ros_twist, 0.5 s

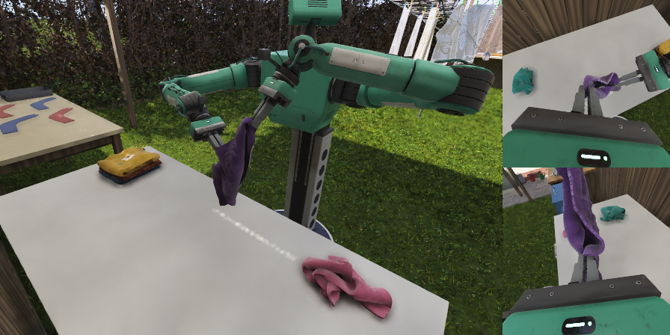R 577 27 1094, 14 83 -54, 99 -16 0, 4. L 578 157 1224, 54 -28 -79, -54 -84 -7, 7. Base. Camera 1099 567 1461, -68 -54 -49, -64 77 3

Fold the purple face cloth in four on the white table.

right_twist: {linear: {x: 0.002, y: -0.032, z: 0.056}, angular: {x: -0.19, y: 0.02, z: 0.11}}
right_gripper: {position: 0.000}
left_twist: {linear: {x: 0.001, y: 0.036, z: -0.024}, angular: {x: -0.10, y: -0.05, z: -0.66}}
left_gripper: {position: 0.007}
cmd_vel: {linear: {x: 0.000, y: 0.000}, angular: {z: 0.000}}
